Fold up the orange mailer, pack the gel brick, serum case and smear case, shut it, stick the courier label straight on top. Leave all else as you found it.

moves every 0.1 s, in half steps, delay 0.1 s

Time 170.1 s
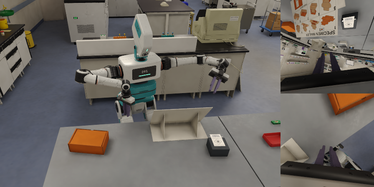C534 R474764561500600500423500563019e401679559 L624702547454539420587540470022e632697670

L572536464502468558500
L562564466507470558500
L548586469512474554500e500518485
L537600474514478548500e500518480
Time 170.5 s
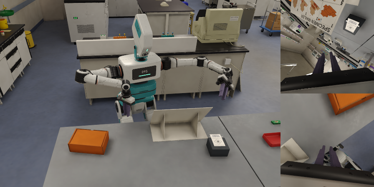C534 R474764561500600500423500563019e401679559 L639712540460524412566575491022e633701667

L525606481516482543500
L514612488517484541500
L504612494517484536500
L498612501518486532500
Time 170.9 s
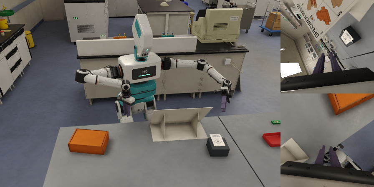C534 R474764561500600500422500563019e401679559 L644736536464522409538592508022e633706663

L492612506519488529500
L490610508518490527500
L489588509516492522500
L490562508511494515500
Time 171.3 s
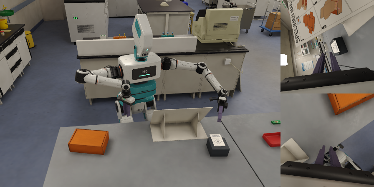C534 R474764561500600500423500563019e401679559 L642760538466527410515596523022e632713661

L495532504506496508500
hold
L500500500
hold
hold
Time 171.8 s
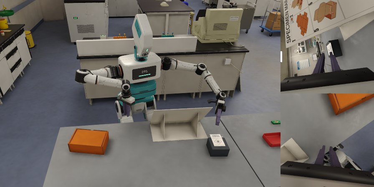C534 R474764561500600500423500563019e401679559 L641766538467528410509596527022e632715660

hold
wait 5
L492520482494500502500e496512476
L485538465489500505500
L482546456488500503500
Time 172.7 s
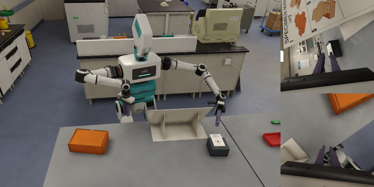C534 R474764561500600499423500563019e401679559 L640768536466525409509597524022e632716658

L483542455488498503500
L483530449491498504500
L482522447493500503500
L487514458
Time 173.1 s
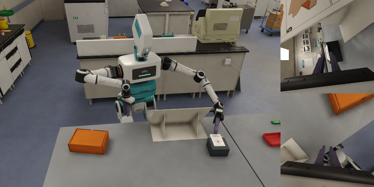C534 R474764561500600500423500563019e401678559 L636776525466517408506599516022e628726646

L492508475498498501500
L498500490
hold
hold
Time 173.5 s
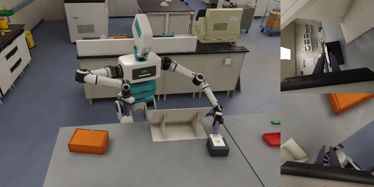C534 R474764561500600500423500563019e401678559 L635777521466515407505599515022e625730640

L500500500500500500478
hold
hold
hold
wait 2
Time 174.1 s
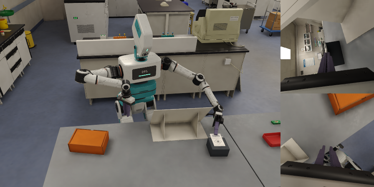C534 R474764561500600500423500563019e401678559 L635777520466515407504599514000e625730640

L500504500
hold
hold
L501472508
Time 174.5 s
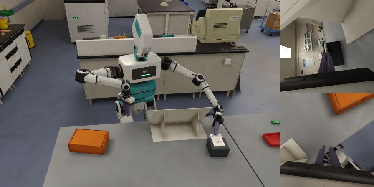C534 R474764561500600500423500563019e401678559 L635777520466514407503599514000e625730640

L504440520
L510422530501500497500
L514430538504502498500
L515434541504502498500
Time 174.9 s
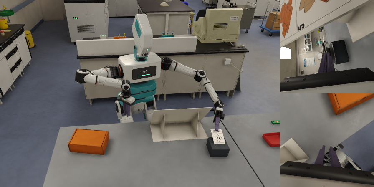C534 R474764561500600500423500563019e401679559 L636767524467516407505599515000e629723648

L515436541
L514448533502500499500
L512464523
L505482513502502499500
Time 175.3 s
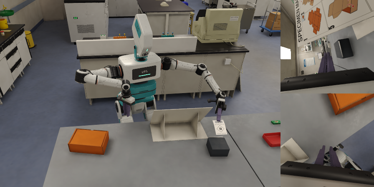C534 R474764561500600500423500563019e401679559 L639754533467518407506598517000e632714659

hold
hold
hold
hold
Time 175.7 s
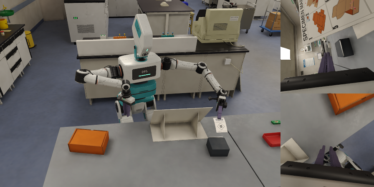C534 R474764561500600500423500563019e401679559 L640751534466519408507598518000e632713661

hold
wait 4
B500500502
B499500507
B498500516
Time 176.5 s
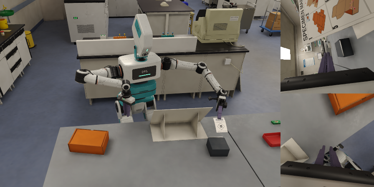C534 R474764561500600500422500563019e401678558 L640751535467519408507598518000e632713661

B496500524
B495500532
L501498502 B494500540
R502500499 B494500547
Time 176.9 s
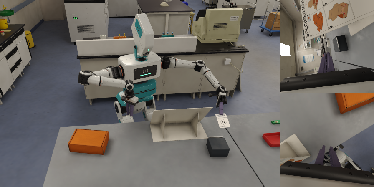C534 R481764561500600500417500556019e407679554 L649751549474519405505598518000e631713671

L501500502 B493499553
L501502502 B492499559
L501500502 B491499565
B490500570
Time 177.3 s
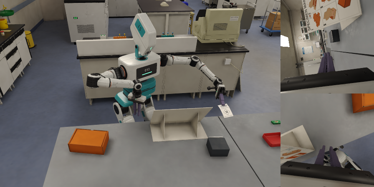C534 R495764563500600500409500542019e423678544 L663751579491519402502598519000e625713696

B489500574
R501500502 B489499577
B489499580
L500500500 B489499581
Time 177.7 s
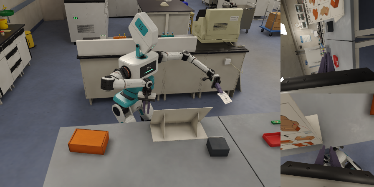C534 R514764570500600500402500520019e447678535 L673751624513519403498598519000e610713728

B489499582
B488499582
B488499581
B489499579
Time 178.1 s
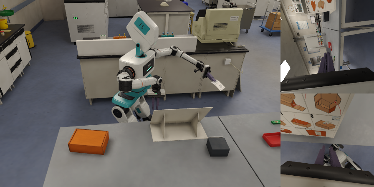C534 R531764582500600500400500495019e476678531 L672751674537519409493598518000e585713758

B490499577
B490500574
B490500569
B491499564
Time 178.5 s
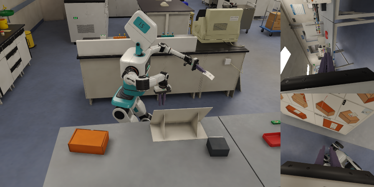C534 R544764596500600500404500472019e503678534 L660751718557519420489598516000e556713781

L499500498 B492499559
B493500553
B493500546
L502500499 B494500538
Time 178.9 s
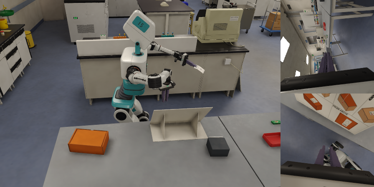C534 R552764609500600500410500456019e522678541 L645751749570519431487598513000e529713793

R499500498 B496500531
B497500523
L502500499 B498500515
R499500498 L500500496 B499500507
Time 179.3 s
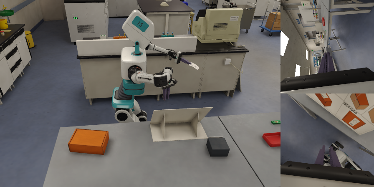C534 R555764615500600500414500448019e532678546 L635752763576519437485598512000e515713798

B497500502
L502500499 B492500500
B486500500
B479500500
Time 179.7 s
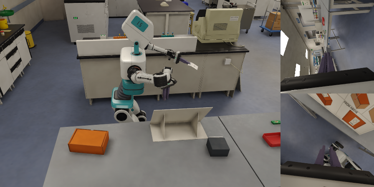C534 R553764616500600500415500448019e532679546 L633751763576519438485598512000e511713798

B472500500
B466500501
B460500501
B455500501
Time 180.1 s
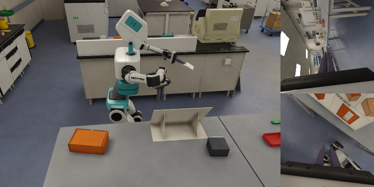C534 R540764615500600500415500447019e520679546 L619751763576519438485598512000e500713798

B450500501
B445500501
B441500501
B438500501
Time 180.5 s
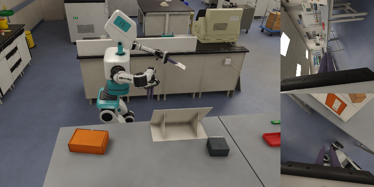C534 R517764615500600500415500447019e499679545 L596751763576519438485598512000e478713797

B435500502
B432500502
B429500501
B428500501
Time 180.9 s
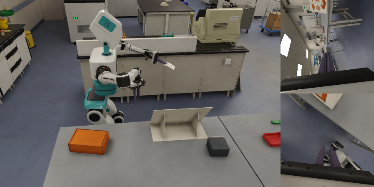C534 R488764614500600500415500447019e471679544 L567751762577519439485598512000e449713796

B428499501
B428499502
B428500502
B429500501
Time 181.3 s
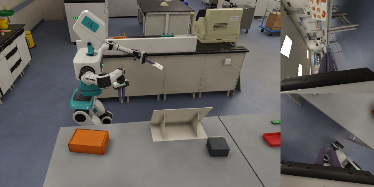C534 R457764612500600500416500446019e440679543 L535751761577519439485598512000e417713794

B431500501
B433500501
B436500501
B440500501
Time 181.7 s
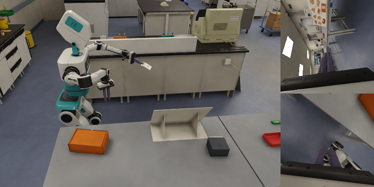C534 R427764611500600500416500446019e410679541 L504751760577519439485598512000e385713793

B444500502
B448500501
B452500501
B458500501
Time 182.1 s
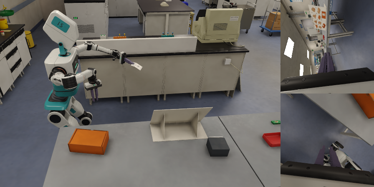C534 R403764610501600500416500446019e385679540 L479751760577519439485598512000e360713792

B464500501
B470500500
B475500500
B482500501
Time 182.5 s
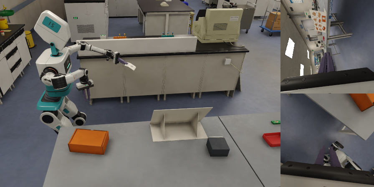C534 R388764609501600500416500446019e369679539 L464751759577519440485598512000e343713791

B489500501
B495500500
B500500494
B503500484
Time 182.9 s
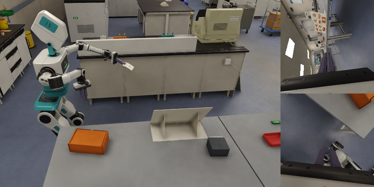C534 R384764609501600500416500446019e364679539 L460751759577519440485598512000e337713791

B505500471
R499500498 L501500497 B507500459
L501500497 B509499449
L503500497 B510499440
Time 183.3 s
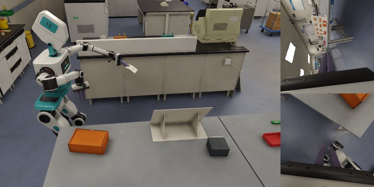C534 R381764601500600500411500454019e356679535 L472751743571519432486598513000e350713787

B512499433
R499500498 L499500498 B513499428
B513499425
L499500498 B513499424
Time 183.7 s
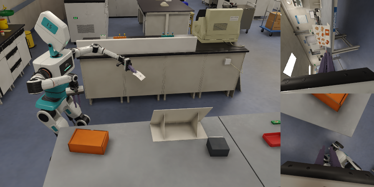C534 R373764586500600500404500474019e335679526 L492751705555519419489598516000e381713775

B513499426
B512499429
B511500434
B510500441
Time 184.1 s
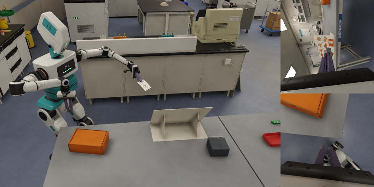C534 R361764572500600500400500496019e311679522 L503751661536519409493598518000e411713754

L501500502 B509500451
L501500502 B507499461
L502500504 B505500472
R501500502 L500500504 B503500485
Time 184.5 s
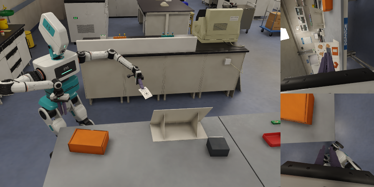C534 R352764564500600500400500510019e293679522 L505751633523519404496598519000e429713736

L500500506
R503500501
hold
L499500498
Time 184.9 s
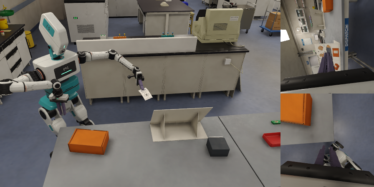C534 R351764564500600500401500511019e291679522 L505751631521519404496598519000e431713733

hold
hold
hold
hold
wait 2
